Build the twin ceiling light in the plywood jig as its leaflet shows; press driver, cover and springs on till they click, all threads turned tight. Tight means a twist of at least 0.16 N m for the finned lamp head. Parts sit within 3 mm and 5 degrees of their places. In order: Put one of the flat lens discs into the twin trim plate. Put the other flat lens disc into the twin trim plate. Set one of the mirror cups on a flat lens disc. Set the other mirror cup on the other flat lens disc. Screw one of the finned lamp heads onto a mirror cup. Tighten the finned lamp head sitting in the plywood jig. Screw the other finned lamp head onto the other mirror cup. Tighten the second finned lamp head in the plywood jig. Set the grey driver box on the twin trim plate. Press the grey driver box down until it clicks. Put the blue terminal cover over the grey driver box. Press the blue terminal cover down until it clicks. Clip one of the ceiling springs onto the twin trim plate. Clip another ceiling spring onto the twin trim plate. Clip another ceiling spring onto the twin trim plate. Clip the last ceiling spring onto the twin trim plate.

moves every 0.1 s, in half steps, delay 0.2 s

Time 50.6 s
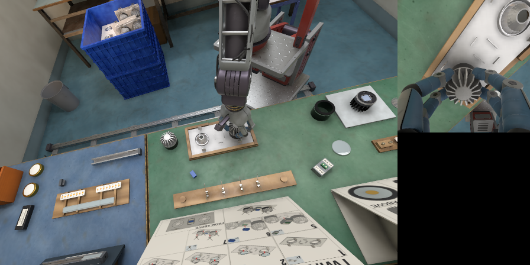C560 R510649333502600501442500581028t519477644i518521644m482529646r482470646e521505376

R499502504500566500500
hold
R500502500500504500500
hold
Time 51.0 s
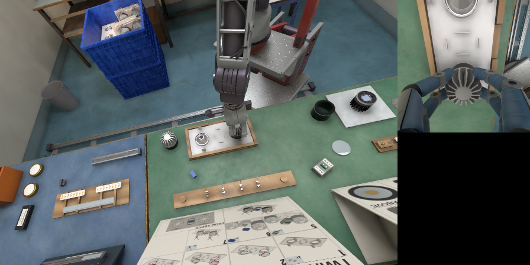C560 R510649334503600500487501599028t519478644i518521644m482529646r482470646e520504377

hold
R500500500
hold
Rt500524490i499465483m499453474r499547474
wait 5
Rt500523490i499467484m499454475r499545476
Rt500511496i499483494m499476492r499524492
R500502500500498500500t500499500i500499500m500500501r500500501
Ri500501500m500501500r500499500
hold
R500502500t500499500m500501500r500500499
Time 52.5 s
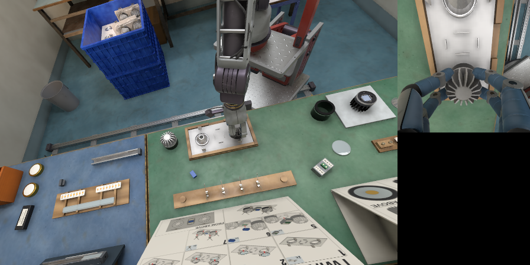C560 R510649334503600500487500599031t519476645i518522644m482530646r482469646e520504377

Ri500501500m500501500r500499500
R503502501t500494500i500506501m500505500r500496500
R504502501t500489501i500513502m500508500r500493500
R508500499501496502500t499487501i500516502m500508500r500492500
R508500499500488506500t499492501m500503500r500496500
R504500501499462504500t500498501i500504500m500499500r500500501
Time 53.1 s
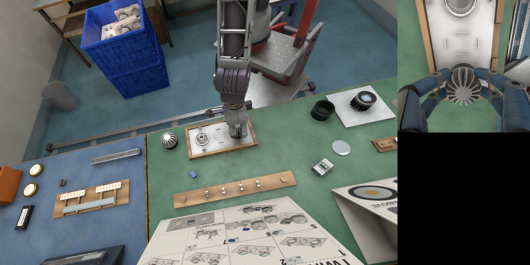C560 R510650334503600500487500599048t519468645i518531646m482536646r482463646e521504377

R500500500499434503500t500501501i500499500r500503500
R500502500500416500500
R500502500500410500500r500502500
R500502500500408500500
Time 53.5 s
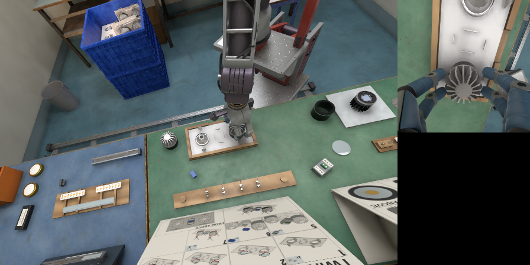C560 R511650334500600500453500588059t519463646i518538646m482537646r482462646e522504377

R500500500500408500500
R500500500499408498500
R500500500499414498500
R500500500500446500500
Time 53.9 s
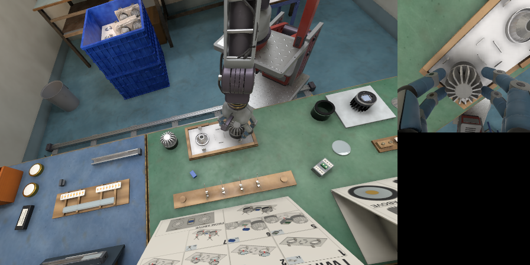C560 R511650334500600500408500539058t518463647i518537646m482537646r482463646e522504377

hold
hold
R500500500500500500500
hold
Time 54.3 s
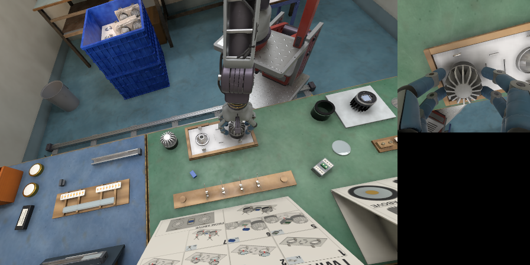C560 R511650334500600500400500507058t518463647i518537646m482537646r482463646e522504377

Rt500502500i500498500m500498500r500502500
Rt500505500i500495500m500495500r500505500
Rt500508500i500492500m500492500r500508500
Rt500510500i500489500m500489500r500511500
Rt500501500i500499500m500499500r500502500
Rt500512496i500482495m500482495r500519495
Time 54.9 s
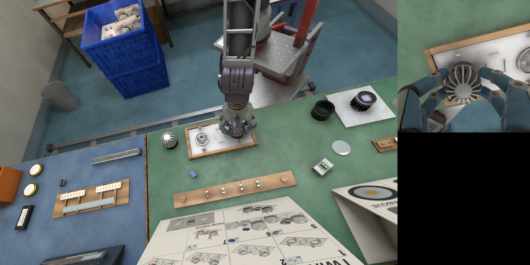C560 R511650334500600500400500507044t518470647i518530646m482530647r482469647e522504377

R498500501500506500500t500513496i500482495m500481495r500519494
R498500501500538500500t500515496i500480494m500479494r500521494
R500500500500572500500t500515496i500480494r500521494
R500500500500588500500t500516495i500479493m500479493r500522493
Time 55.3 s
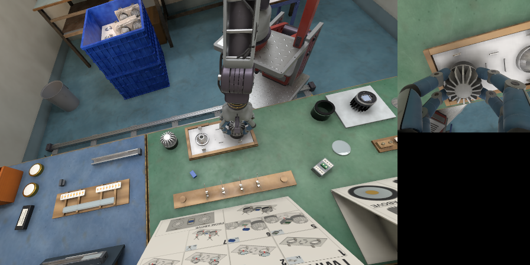C560 R511650334500600500402500519038t519473646i518527646m482527646r482472646e522504377

R500500500500586500500t500517495i500477493m500478493r500523493
R500500500500562500500i500476492m500476492r500525492
R500500500500534500500t500518494i500475491m500475491r500526491
R500500500500520500500t500519494i500473491m500474491r500527491
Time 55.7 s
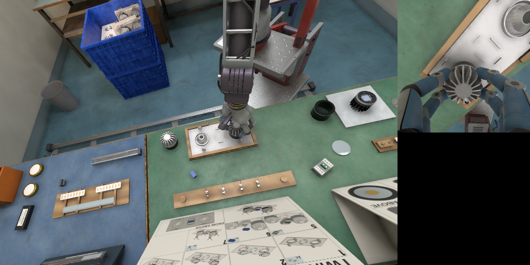C560 R511650334500600500427500569038t519473646i518527646m482527646r482473646e522504376

R500500500500514500500t500520493i500472490m500473490r500528490
R500500500500510500500t500521493i500471489m500471489r500529489
R500500500500506500500t500522492i500470488m500470488r500531488
R500500500500506500500i500468488m500469488r500532488
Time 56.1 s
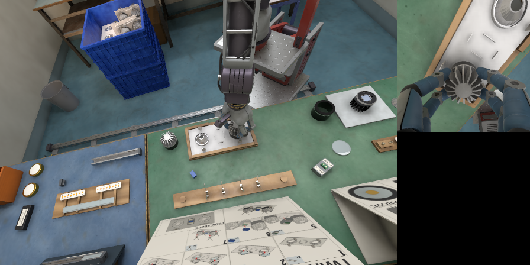C560 R511650334500600500435500576038t519473646i518527646m482527646r482473646e522504376

R500500500500500500500t500523492i500467487m500468487r500533487
Rt500524491i500466486m500466486r500534486
Rt500525490i500465485m500465485r500535485
Ri500464484m500464484r500536484
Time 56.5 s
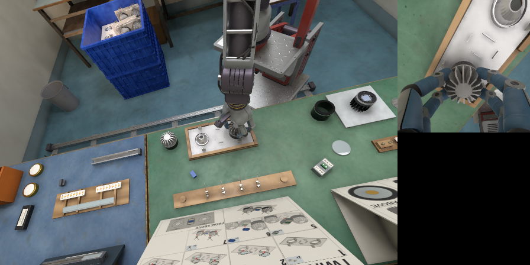C560 R511650334500600500435500576037t519474646i518527646m482527646r482473646e522504376

Rt500526489i500462483m500463483r500537483
Rt500523491i500467486m500467486r500533486
Rt500510497i500485496m500485496r500515496
R500500500500500500500t500499500i500500501m500500501r500500501
Ri500501500m500501500r500499500
Rt500499500i500501500m500501500r500499500
Ri500501500m500501500r500499500
R500500500t500498500i500503500m500502500r500497500
R500486500t500494500i500507500m500507500r500493500
R498470501500502500500t500489500i500511500m500511500r500489500
R496456499t499489500i500511500m500511500r500490500
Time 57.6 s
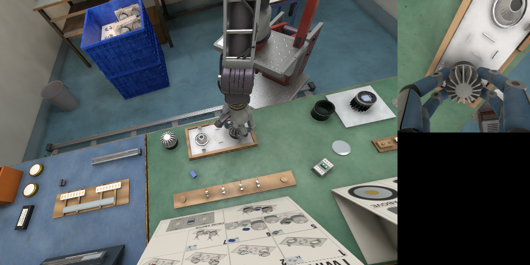C560 R511650334500600500434500576043t519471646i518530646m482529646r482470646e522504377

R489452500500500500500t499495500i500505500m500505500r500495500
R472460499500486500500t500500501i500501500m500501500r500499500
R452476496500468500500i500498500r500501500
R432490495500442500500t500501500m500499500
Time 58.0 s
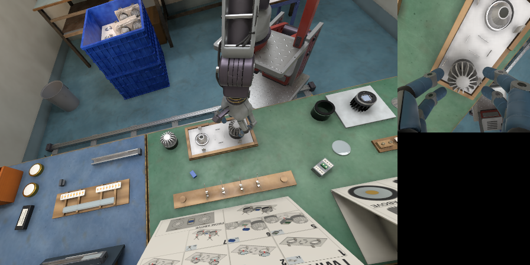C560 R509640334500600500434500575064t518460646i518540646m482539646r482461646e522499384

R418496496500418500500m500499500r500501500
R411498494500404500500
R414500497500398500500
R418500498500398500500
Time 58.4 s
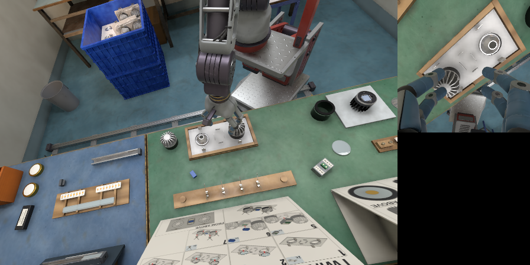C560 R494638333500600500407500536061t518462646i518538646m482539646r482461646e514501385

R420500497500398500500
R421502494501396502500
R421500494501396502500
R418500496500398500500
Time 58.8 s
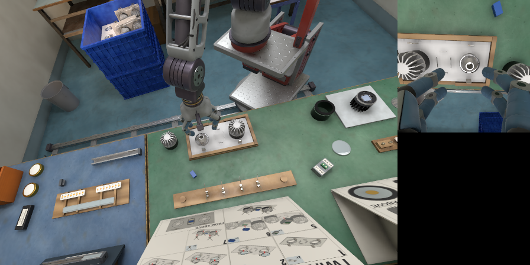C560 R476638332501600500408501462061t518462646i518538646m482538646r482462646e505504384

R413500495500398500500
R413504495500408500500
R418508496498420501500
R433514497498446501500
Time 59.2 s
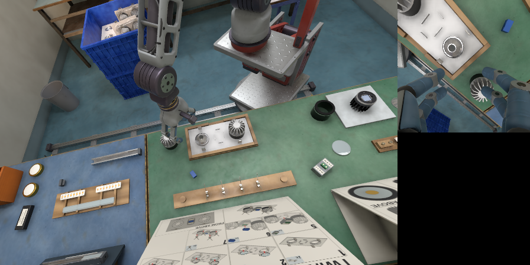C560 R458638331500600500459500409061t518462646i518538646m482538646r482462646e496509383

R453516498501472502500
R472512499501488502500
hold
hold
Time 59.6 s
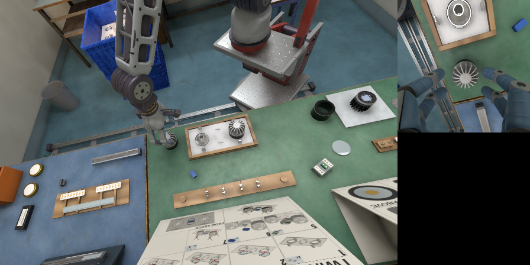C560 R445641331500600500492500400061t518462646i518538646m482538646r482462646e489513382

hold
R503514497500476500500
R504530494500456500500
R502540495500462500500
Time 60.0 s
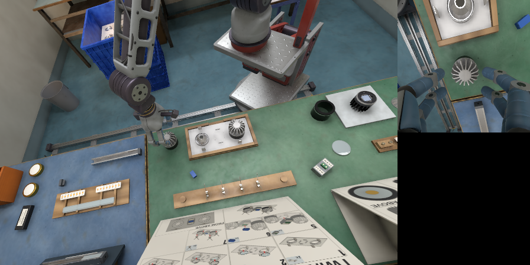C560 R445641331500600500494500400061t518462646i518538646m482538646r482462646e489514381

R501540497500480500500
R502534499500492500500
R502526499
R500514500
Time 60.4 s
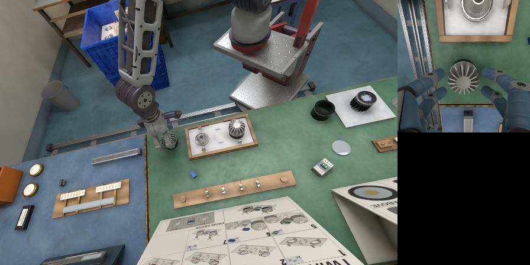C560 R445650330500600500518500402061t518462646i518538646m482538646r482462646e486518377

hold
hold
hold
Rt500503500i500497500m500497500r500503500
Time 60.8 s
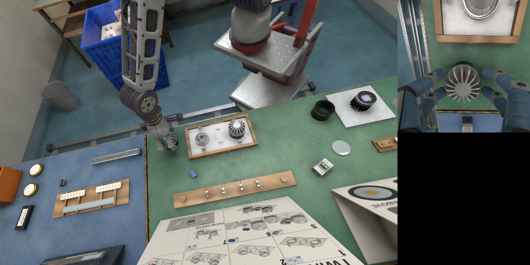C560 R445652330500600500518500402061t518462646i518538646m482538646r482462646e486519377

R501500502t500507500i500493500m500493500r500507500
Rt500510500i500490500m500490500r500510500
Rt500511500i500488500m500488500r500512500
Rt500503499i500495499m500495499r500505499
Rt500512496i500481494m500481494r500520494
Rt500524490i500464484m500464484r500537484
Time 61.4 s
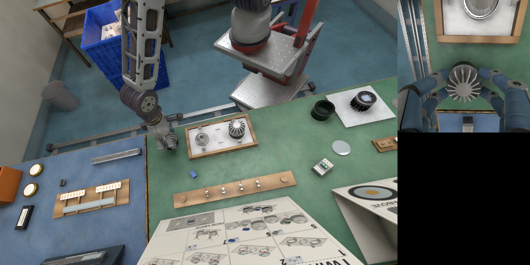C560 R445652330500600500518500402042t518471647i518529647m482530647r482469647e486519377

Rt500532486i500456477m500455477r500545477
R504492501500496500500m500458478
R511478500500490500500r500542479
R523466498500466500500
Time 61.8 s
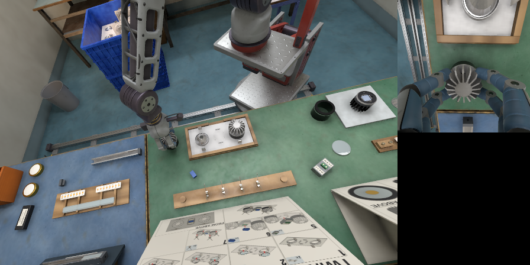C560 R445652330500600500518500402036t518474645i518526645m482526645r482474645e486519377

R537458497500432500500
R544460499502410499500
R544466499502400499500
R544474497499398498500
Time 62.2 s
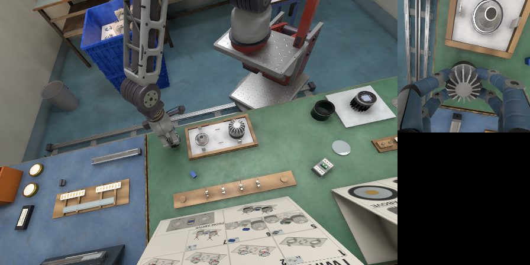C560 R452645330500600500551500414036t518474645i518526645m482526645r482474645e492512380

R546480498499398498500
R546486498500398500500
R549492499500398500500
R552498498500400500500
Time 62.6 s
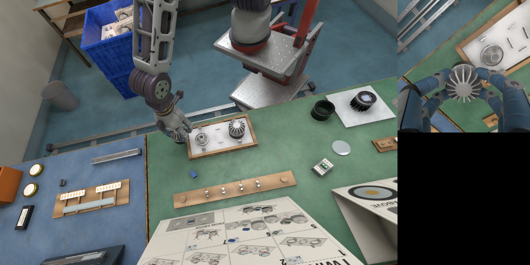C560 R461640329500600500596500473036t518474645i518526645m482526645r482474645e499508382

R557504499501402497500
R552510498501418497500
R540514498500446500500
R528512501500472500500
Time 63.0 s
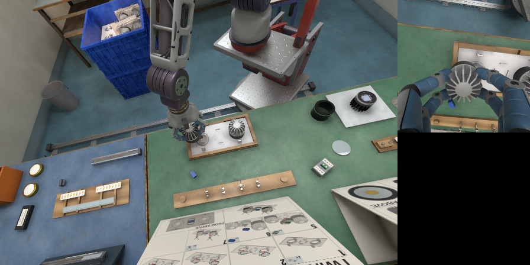C560 R473640329500600500590500544036t518474645i518526645m482526645r482474645e504506381

hold
R502500499500498500500
hold
R500500500
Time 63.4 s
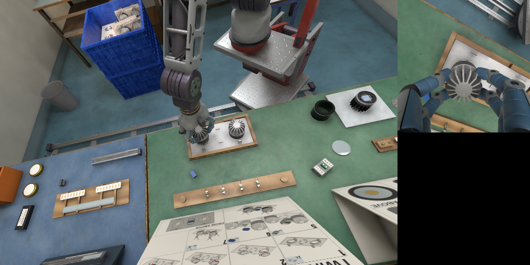C560 R477642329500600500580500560036t518474645i518526645m482526645r482474645e506506380

R500506500
R501514502
R501520502
R501522502
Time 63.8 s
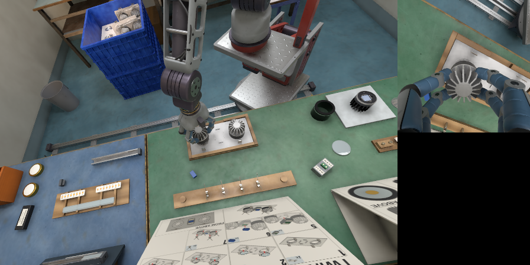C560 R477643329500600500580500560036t518474645i518526645m482526645r482474645e505507379

R500522500
R500520500
R500512500
R500506500
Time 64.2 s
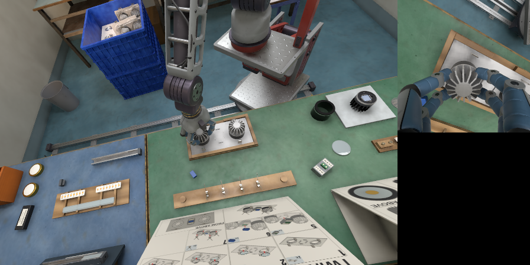C560 R477648329500600500580500560036t518474645i518526645m482526645r482474645e504509376

hold
hold
R500506500500514500500
R500508500500536500500
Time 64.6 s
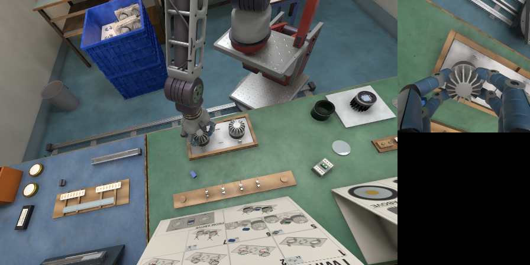C560 R477648329500600500580500560036t518474645i518526645m482526645r482474645e504509376

R500508500500568500500
R500508500500594500500
R502508499500608500500
R502508499500612500500
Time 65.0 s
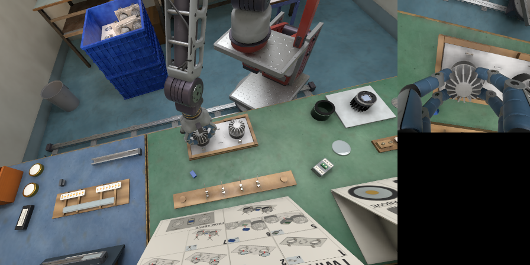C560 R477649329500600500598500519036t518474645i518526645m482526645r482474645e504509377

R500508500500612500500
R500508500500612500500
R500506500502612499500
R500506500502612499500
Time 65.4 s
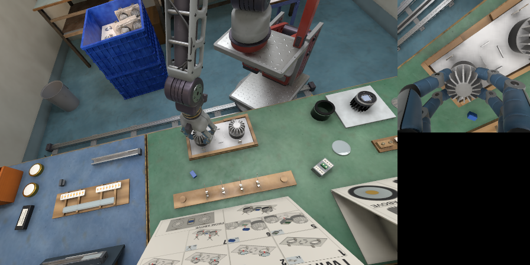C560 R477649329500600499581500441036t518474645i518526645m482526645r482474645e504509377

R500506500500612500500
R500506500500612500500
R500506500500612500500
R500506500500612500500
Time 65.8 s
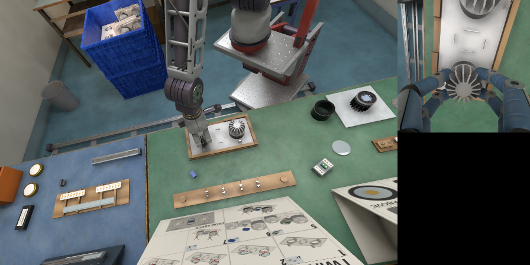C560 R477649329500600500512500401036t518474645i518526645m482526645r482474645e504510376

R500506500500612500500
R500506500500612500500
R500506500500612500500
R500506500500612500500
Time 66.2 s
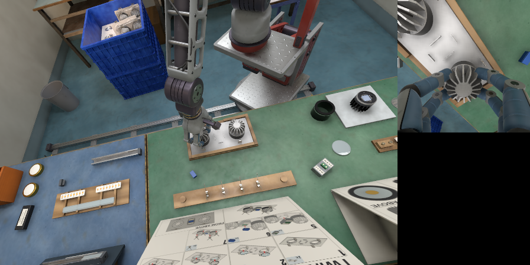C560 R477649329500600500436500424036t518474645i518526645m482526645r482474645e504510376

R500504500500612500500
R500504500500612500500
R500504500500612500500
R500504500500612500500
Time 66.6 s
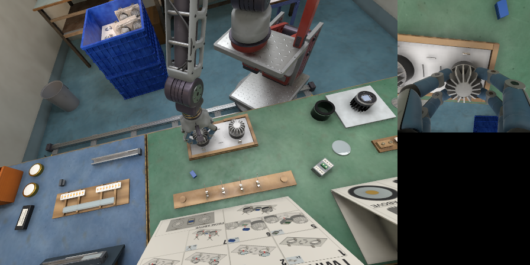C560 R477649329500600500400500495036t518474645i518526645m482526645r482474645e504510376

R500504500500612500500
R500504500500610500500
R500504500502610499500
R500504500502612499500
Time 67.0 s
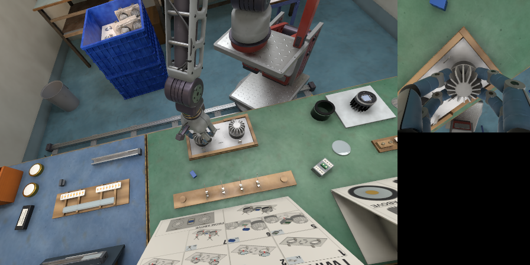C560 R477649329500600499428500569036t518474645i518526645m482526645r482474645e504510376

R500504500500612500500
R500504500500604500500
R500504500500566500500
R500502500500526500500
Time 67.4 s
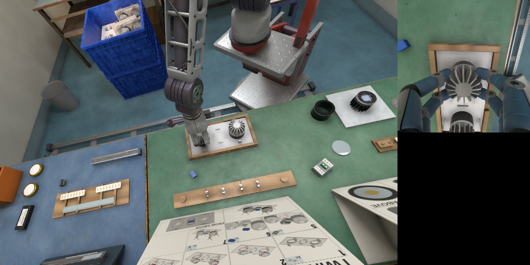C560 R477649329500600499499501600036t518474645i518526645m482526645r482474645e504510376

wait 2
Rt500523491i500467486m500467486r500532486
Rt500508498i500488497m500488497r500512497
Rt500499500i500500501m500500501r500500501
hold
Rt500499500i500501500m500501500r500499500
R500504500502498499500
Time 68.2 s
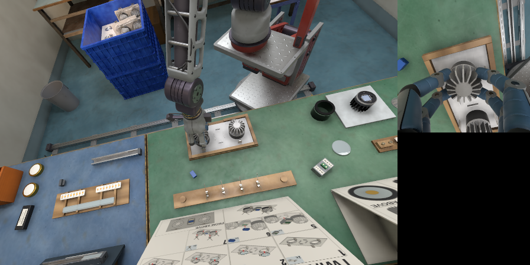C560 R477649329500600499510501599039t518472645i518527646m482528646r482473646e504510376

R500504500500496500500t500498500i500503499m500502499r500497499
R500502500500486500500t500493500i500508500m500508500r500492500
R500502500500456500500t500490501i500509501m500510501r500490501
R499502498500424500500t500490501i500509501m500510501r500490501
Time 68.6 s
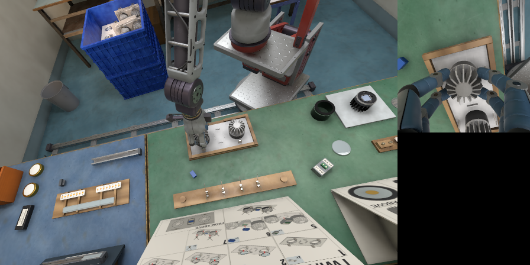C560 R477649329500600500506500600045t518470645i518530645m482530645r482470645e504510376

R502502499500404500500t500496501i500503501m500504501r500496501
R500502500500396500500t500501500m500500501r500500501
R500502500500394500500t500502500m500498500r500502500
R500500500500402500500i500499500
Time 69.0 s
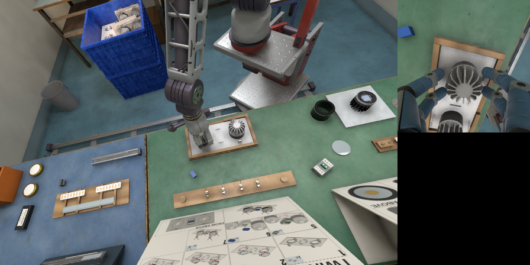C560 R478650329500600500444500583060t518462646i518537646m482538647r482462647e504510376

R500500500500438500500
hold
hold
R500500500500500500500
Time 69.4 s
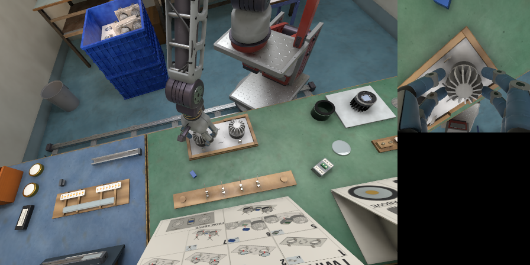C560 R477650329500600500412500548058t518463646i518537647m482536646r482464646e504510376

Rt500501500i500498500m500498500r500502500
Rt500505500i500495500m500495500r500505500
Rt500508500i500492500m500492500r500508500
Rt500510500i500489500m500489500r500511500
Rt500501500i500498500m500499500r500501500
Rt500507498i500487497m500488497r500513497
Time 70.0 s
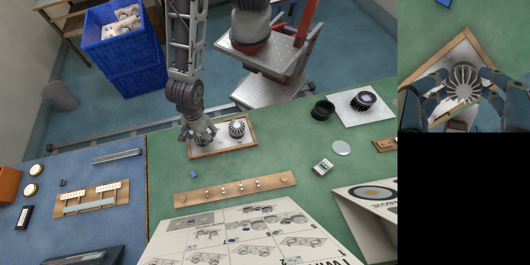C560 R477650329500600500412500548044t518470646i518531647m482530647r482469647e504510376

Rt500520493i500470488m500470488r500531488
Rt500532487i500454477m500455477r500546477
R500500500500506500500t500531487i500456477m500456477r500544477
R500498500500540500500
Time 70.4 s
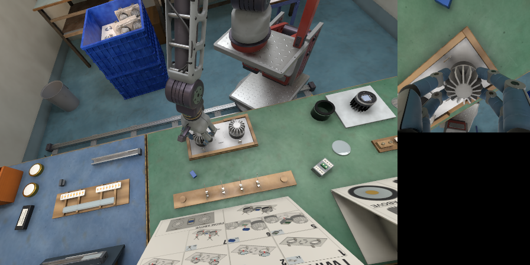C560 R477650329500600500412500548038t519473645i518527646m482527646r482473646e504510376

R500498500500578500500
R500498500500596500500
R500498500500594500500
R500498500500566500500
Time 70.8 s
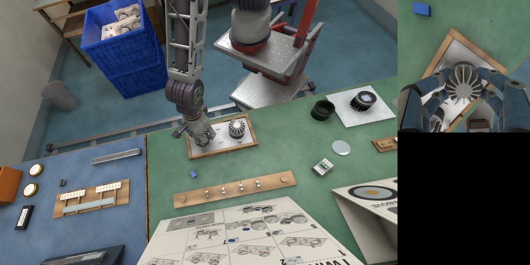C560 R477650329500600500444500583037t519474645i518527646m482527646r482473646e504510376

R500498500500536500500
R500498500500520500500
R500498500500516500500
R500498500500510500500
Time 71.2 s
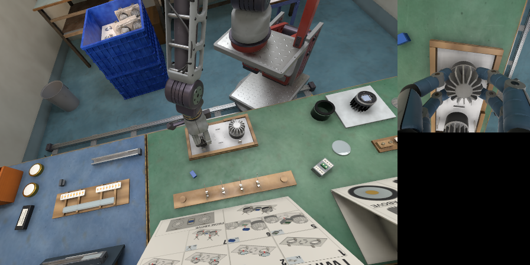C560 R477650329500600500474500597037t519474645i518527646m482527646r482473646e503510376

R500500500500500500500
hold
hold
hold
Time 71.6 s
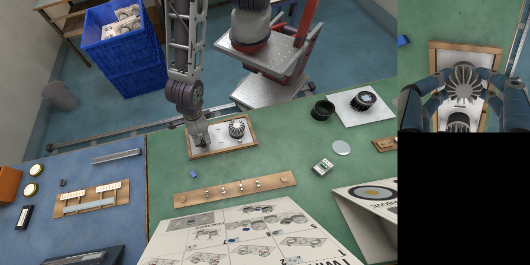C560 R478650329500600500474500597037t519474645i518527646m482527646r482473646e503510376

hold
R500500500500500500500
Rt500522491i500464484m500464484r500536484
R500500500500500500500t500504498i500487496m500487496r500513496
Rt500488502i500509501m500509501r500491501
Rt500485502i500514501m500515501r500486501
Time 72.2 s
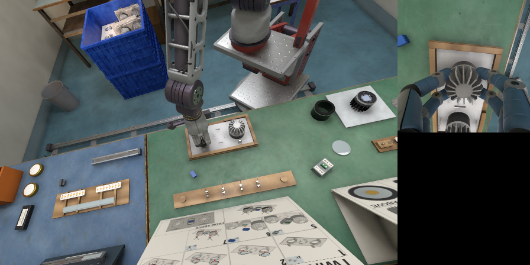C560 R478650329500600501474500597038t519474645i518527646m482527646r482473646e503510376

R500496500t499484502i500517501m500517501r500484501
R500482500500502500500t499492500r500488500
R500464500t500498500i500504500m500504500r500496500
R502452499498502501500t500501500i500499500m500499500r500501500
